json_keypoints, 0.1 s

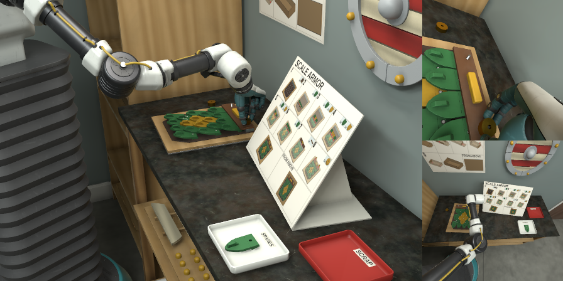R 468 -521 49, 0 -1 -100, 95 32 0, 20, tips 14 28 124, 24 63 126, 6 62 125, -10 43 56, -22 41 51. Base. Camera -688 -1567 748, 62 65 -44, 71 -71 -4
{"arm": {"points": [468.3, -520.1, 169.5, 449.5, -527.8, 49.6, 487.0, -515.0, 49.4], "thumb": [14.4, 28.3, 124.1], "index": [24.4, 63.5, 125.6], "middle": [6.3, 62.4, 125.0], "ring": [-10.2, 42.5, 56.1], "little": [-21.8, 41.5, 51.3]}, "base": [0.0, 0.0, 0.000]}

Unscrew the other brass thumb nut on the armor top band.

{"arm": {"points": [467.1, -521.4, 169.1, 456.0, -526.9, 49.1, 477.7, -515.1, 49.1], "thumb": [14.9, 36.9, 122.1], "index": [22.9, 56.6, 123.5], "middle": [6.2, 57.3, 123.0], "ring": [-10.3, 42.7, 56.0], "little": [-21.3, 41.0, 51.6]}, "base": [-0.1, -0.2, 0.000]}
